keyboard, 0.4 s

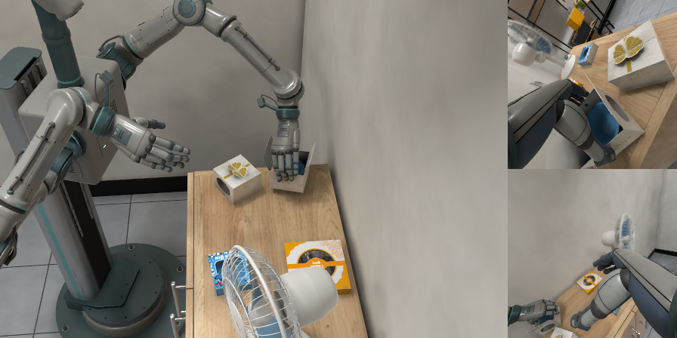R -184 830 889, 68 58 45, 57 -2 -82, 93, tips 15 -10 122, 21 103 119, 4 105 123, -13 105 119, -28 101 98. L 82 1119 1090, 24 97 -8, 32 0 95, 93, tips 16 13 120, 21 -100 120, 4 -91 123, -13 -94 120, -28 -92 103. Camera 1198, -1 72 69, 100 1 0

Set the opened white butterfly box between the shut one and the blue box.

L> r11 x15 thumb -1 -1 0
